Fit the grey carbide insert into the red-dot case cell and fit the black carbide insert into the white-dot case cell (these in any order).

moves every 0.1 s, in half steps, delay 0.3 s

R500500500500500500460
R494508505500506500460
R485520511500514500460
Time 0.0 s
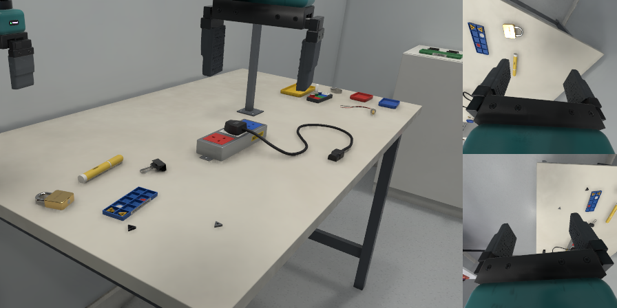C523 R507528371500600500406499534094 L407551426500600500406500534094

R476530520500520500460
R472536525500526500460
R466544527500532500462
R462548529500536500500
R461552532500536500500
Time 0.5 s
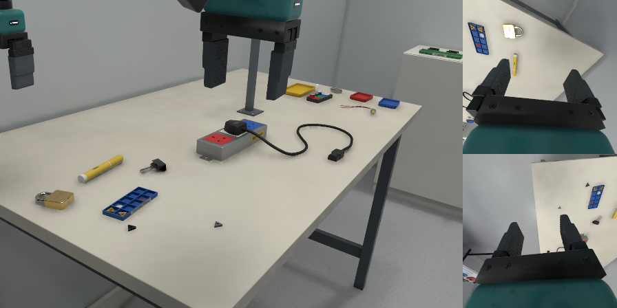C523 R503533374500600500410500545060 L407551426500600500406500534094

R462552529500536500500
R462550529502536500500
R462552529502536500500
R462552529500534500500
R464552529500534500500
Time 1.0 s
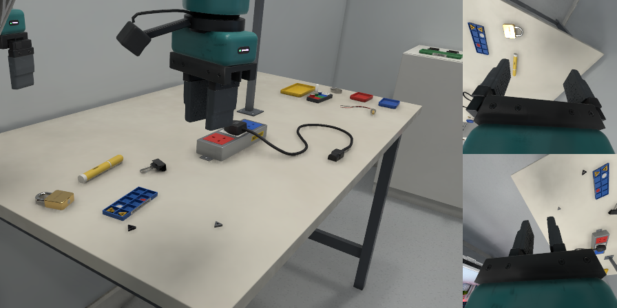C523 R493546382500600500431500572027 L407551426500600500406500534094

R464554529500536500500
R464554529500536500500
R466554527502536500500
R466556527502536500500
R466556527500536500500
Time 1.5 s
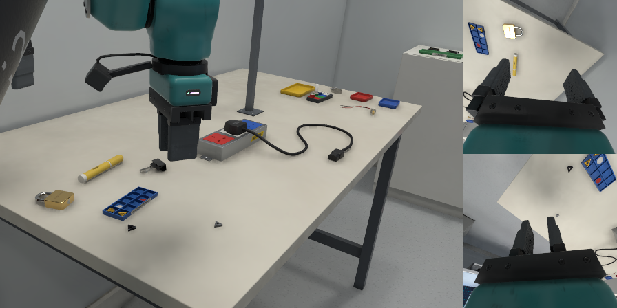C523 R483561390500600500459500591027 L407551427500600500406500534094

R468558525500536500500
R470560523502536500500
R474560522502536500500
R476558520500534500500
R481554516500530502500
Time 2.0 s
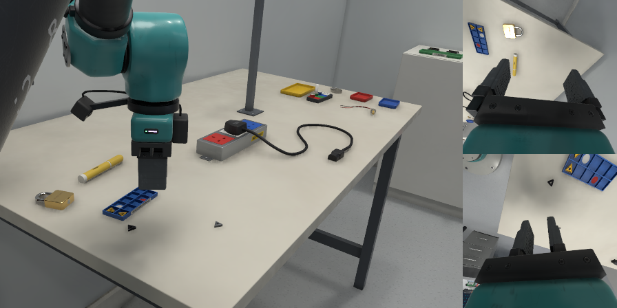C523 R475575397500600500490500599027 L407551427500600500406500534094

R487544509500524502500
R492536505500518500500
R496526504502514500500
R498518502502510500500
R498512500500506500500
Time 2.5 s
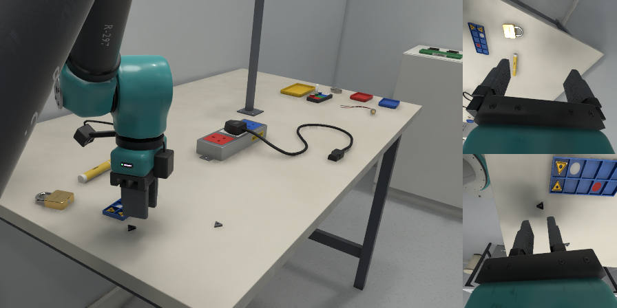C523 R469590402500600500519500598027 L407551426500600500406500534094

hold
hold
R500500500
R502506500
R502512500
R502516498
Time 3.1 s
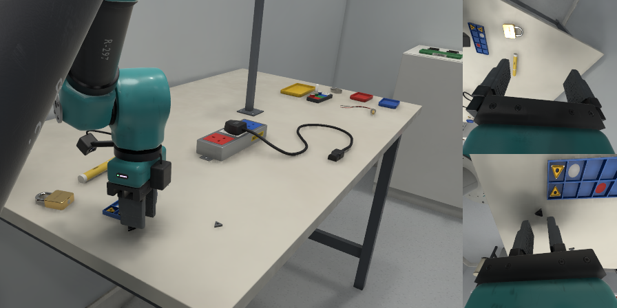C523 R468595402500600500528500596027 L407551426500600500406500534094

R502518498
R500516500
R500512500
R500506500
R500504500
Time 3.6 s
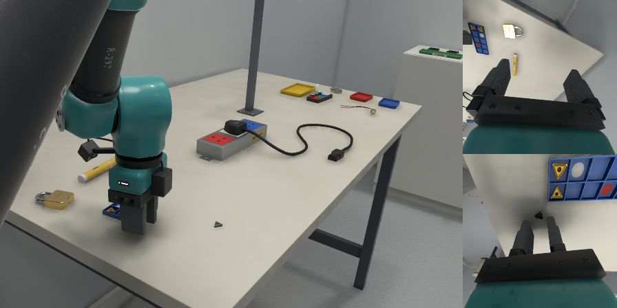C523 R469597402500600500528500596027 L407551426500600500406500534094

hold
hold
hold
R500500500500500500482
hold
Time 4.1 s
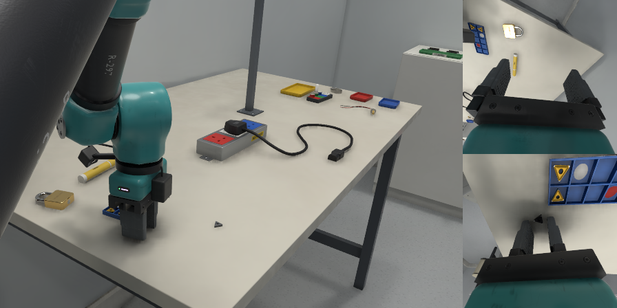C523 R469600402500600500527500596027 L407551426500600500406500534094

hold
hold
hold
hold
R500500500500500500496
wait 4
R498488502
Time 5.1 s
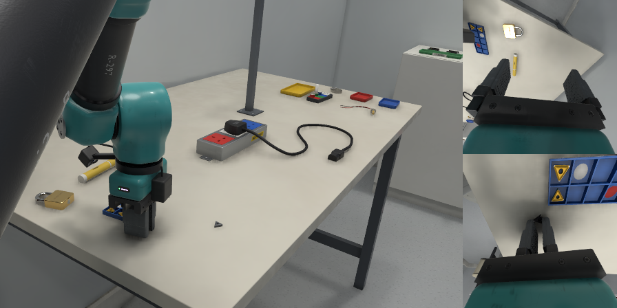C523 R469600402500600500527500596012 L407551426500600500406500534094

R497476506500502500500
R488466523500508500500
R480464542500512498500
R471476555500514498500
R469494557500514500500
R474506546500510500500
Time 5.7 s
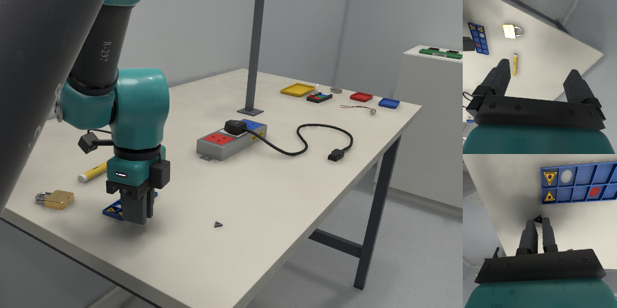C523 R467594406500600500531500595012 L407551427500600500406500534094

R483514532500508500500
R493516517
R499514506
hold
hold
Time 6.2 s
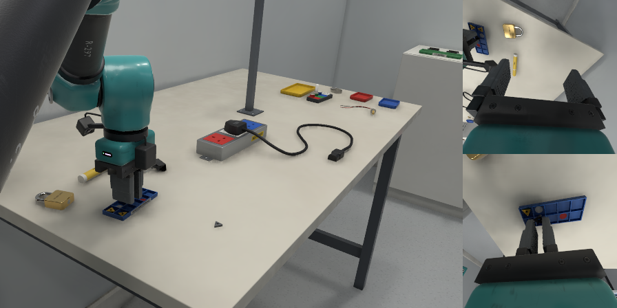C523 R461593417500600500540500592012 L407551426500600500406500534094

hold
R500506500
R500510498502502502500
R500512498
R500508500500500500500
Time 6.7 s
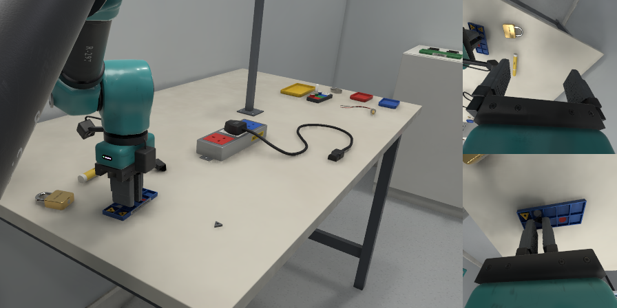C523 R460595418500600500541500591012 L407551427500600500406500534094

R500506500
R500502500
R500502500
hold
hold
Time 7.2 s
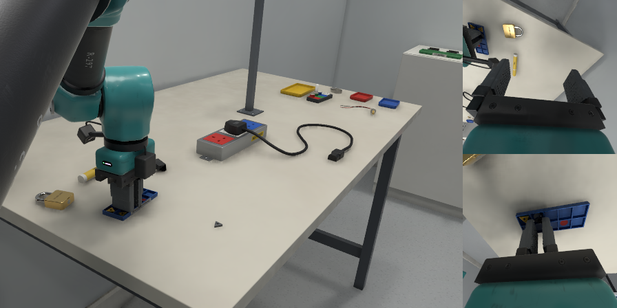C523 R460598418500600500541500591012 L407551426500600500406500534094

hold
R500500500500500500510
R500500500500500500506
hold
hold
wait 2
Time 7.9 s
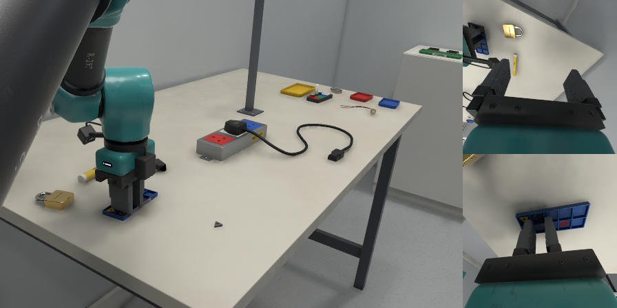C523 R460598418500600500541500591022 L407551426500600500406500534094

R504488500500500500509
R512474497
R533466491500504500500
R559466487500508500500
R581472483500512500500
R594480477500514500500
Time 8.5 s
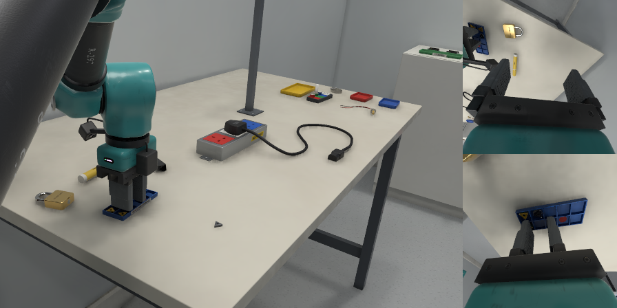C523 R462595417500600500541500591027 L407551426500600500406500534094

R598492477500514500500
R598498477500514500500
R592506478498512500500
R577510483498510498500
R557520487500508498500
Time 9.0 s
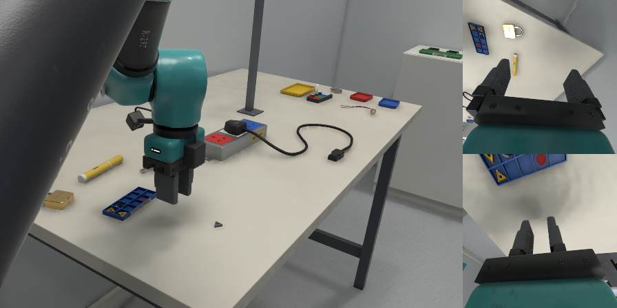C523 R483589412500600501551499586027 L407551426500600500406500534094

R535522491500506500500
R518520494
R506516499
hold
hold
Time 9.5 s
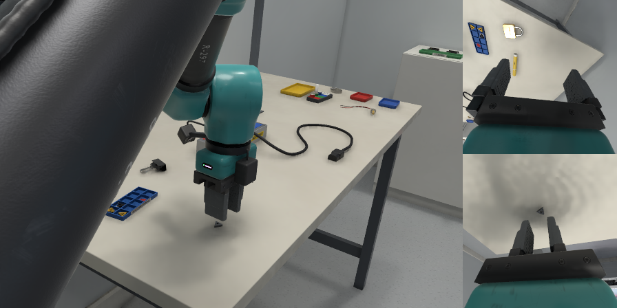C523 R502592408500600500559500581027 L407551426500600500406500534094

R500500500
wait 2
R500506500
R498514500
R498518498
R500518498
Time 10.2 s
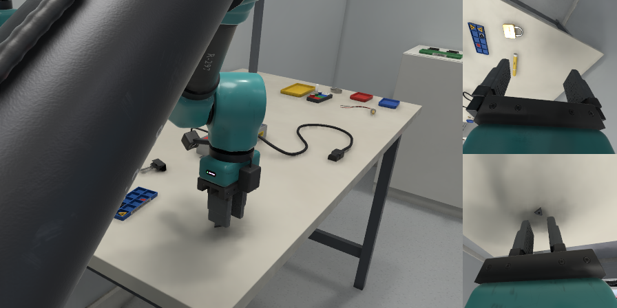C523 R503595408500600500559500581027 L407551426500600500406500534094

R502514500
R500510502
R500508500
hold
R500502500
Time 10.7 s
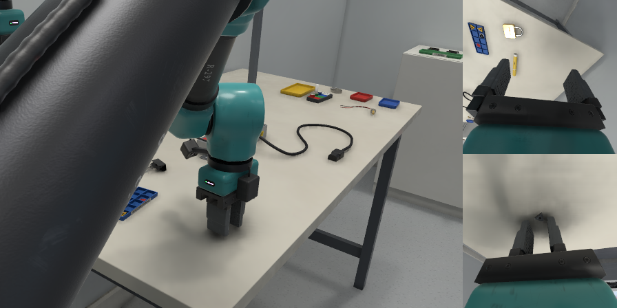C523 R503599408500600500559500581027 L407551427500600500406500534094

hold
hold
hold
R500500500500500498482
hold
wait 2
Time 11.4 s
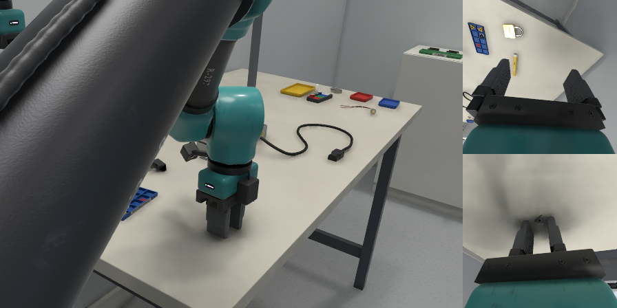C523 R503600408500600500559500581027 L407551427500600500406500534094

hold
hold
R500500500502500500496
hold
hold
hold
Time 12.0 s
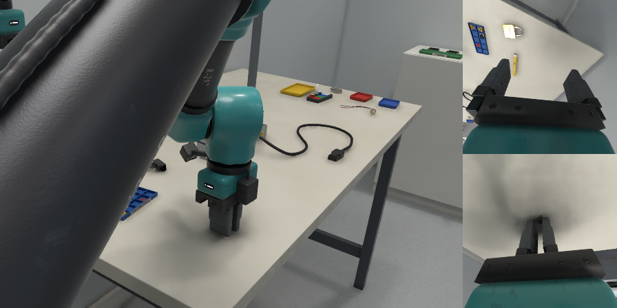C523 R503600408501600500559500581012 L407551427500600500406500534094

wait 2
R498488500
R492476505
R477464512498496500500
R458460522498492500500
R439466532500488500500
R425478541500486500500
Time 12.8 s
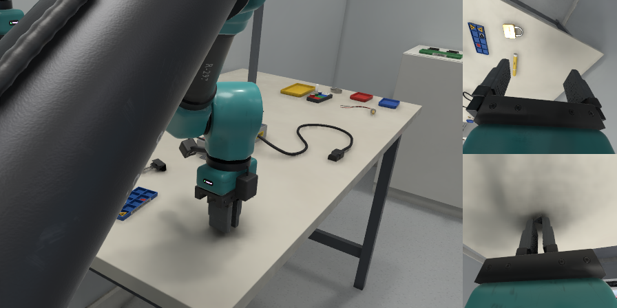C523 R502598408501600501559499581012 L407551426500600500406500534094

R418488544500486500500
R419498541500486500500
R425506537500488502500
R437512532500490502500
R456518524502492500500
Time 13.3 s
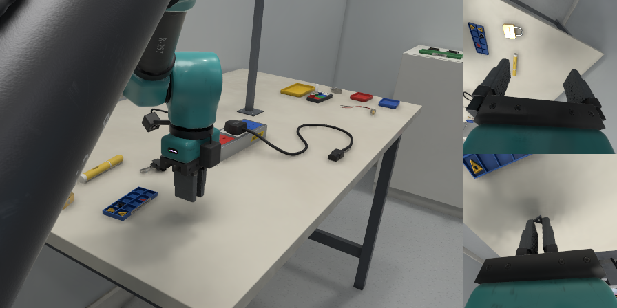C523 R487590416501600500551500586012 L407551426500600500406500534094

R471524515500494500500
R487520507
R494514503
hold
hold
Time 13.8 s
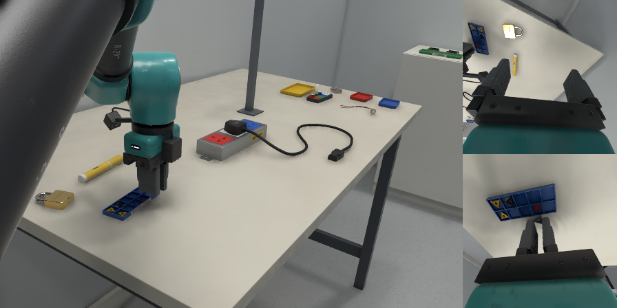C523 R470593425500600500541500591012 L407551426500600500406500534094

hold
R502506500502500500500
R502512500
R500512500
R500508500
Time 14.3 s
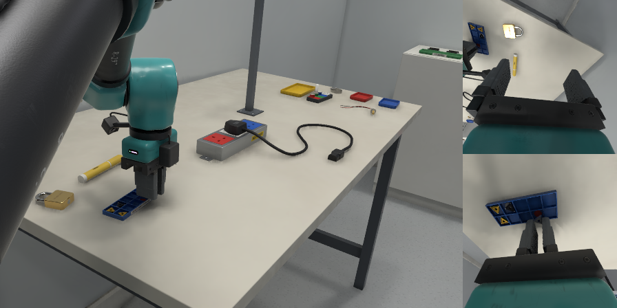C523 R469595425500600500541500591012 L407551427500600500406500534094

R500506500
R500504500
hold
hold
R500502500500498500510
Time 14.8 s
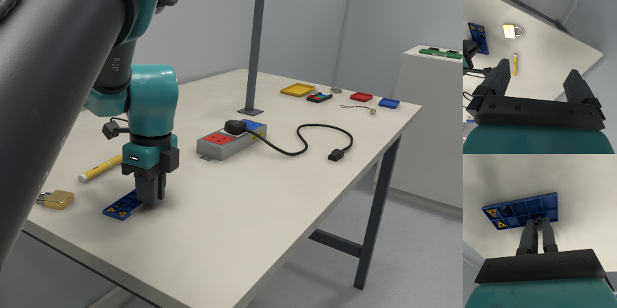C523 R469598425500600501541499591012 L407551426500600500406500534094

R500502500500498500506
hold
hold
hold
hold
R500486498500500500522
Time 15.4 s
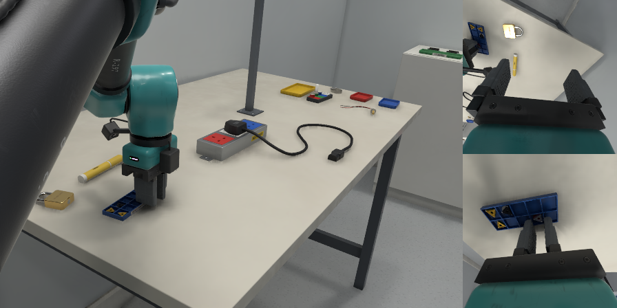C523 R469598425500600501540499591018 L407551426500600500406500534094

R502470498
R506450495
R509438491
R518426482
R528422475
R532430473
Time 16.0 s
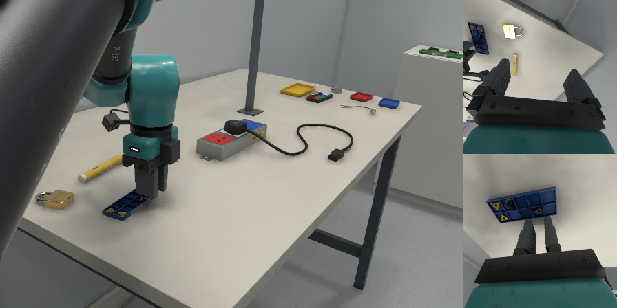C523 R470592424500600501541499591018 L407551427500600500406500534094

R530450473
R524466478
R517478484
R509490493
R504496498
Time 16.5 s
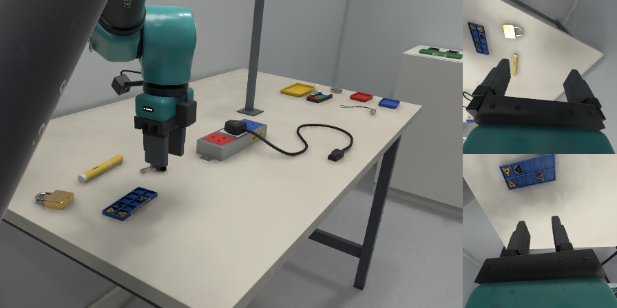C523 R477573418500600501540499591040 L407551427500600500406500534094

hold
hold
hold
hold
hold
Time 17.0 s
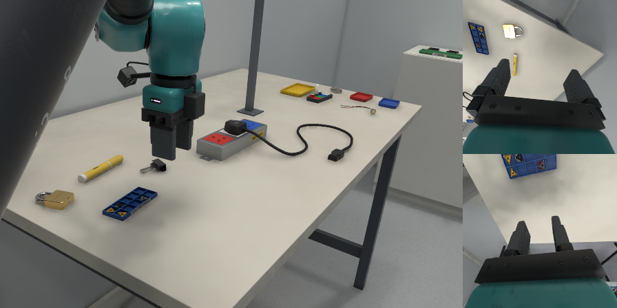C523 R479570416500600501540499591040 L407551426500600500406500534094

hold
hold
hold
hold
hold
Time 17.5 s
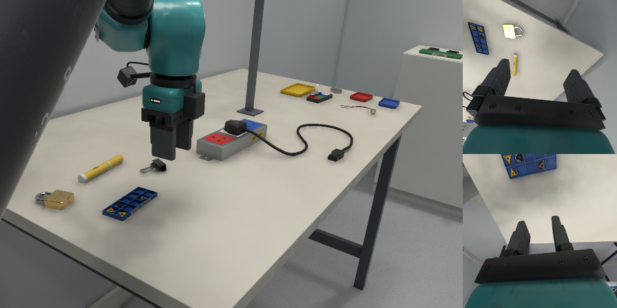C523 R479570416500600501540499591040 L407551426500600500406500534094

done
